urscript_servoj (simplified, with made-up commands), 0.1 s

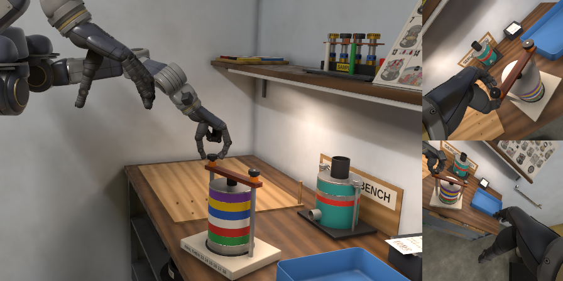R joints 103 97 -45 101 104 -95 7, 339 -431 474, 0 0 -100, 100 0 0, 96, tips 15 -12 123, 21 106 124, 4 106 125, -13 107 122, -28 104 102. L joints -3 96 -97 67 62 -77 78, 582 -82 272, 0 0 -100, -100 -5 0, 33, tips 15 -23 124, 24 -71 125, 6 -70 126, -10 -41 64, -22 -39 59. Torso joints 666. Base. Camera 379 -1206 589, 17 96 -24, 99 -17 2
right: servoj([1.7922, 1.6895, -0.7842, 1.7682, 1.8216, -1.6590, 0.1208])
right: rq_move(0)
right: set_thumb([0.015, -0.012, 0.123])
right: set_index([0.021, 0.106, 0.124])
right: set_middle([0.004, 0.106, 0.125])
right: set_ring([-0.013, 0.107, 0.122])
right: set_little([-0.028, 0.104, 0.102])
left: servoj([-0.0476, 1.6819, -1.6867, 1.1763, 1.0844, -1.3365, 1.3627])
left: rq_move(168)
left: set_thumb([0.015, -0.023, 0.124])
left: set_index([0.024, -0.071, 0.125])
left: set_middle([0.006, -0.070, 0.126])
left: set_ring([-0.010, -0.041, 0.064])
left: set_little([-0.022, -0.039, 0.059])
set_torso([0.666])
set_base([0.000, 0.000, 0.0000])

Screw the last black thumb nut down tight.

right: servoj([1.7914, 1.6923, -0.7824, 1.7661, 1.8236, -1.6603, 0.1219])
left: servoj([-0.2252, 1.6828, -1.7243, 0.9639, 1.1068, -1.5778, 1.6808])
left: set_index([0.024, -0.070, 0.125])
left: set_ring([-0.010, -0.041, 0.066])
left: set_little([-0.021, -0.039, 0.060])
set_torso([0.665])
set_base([0.000, 0.000, -0.0002])
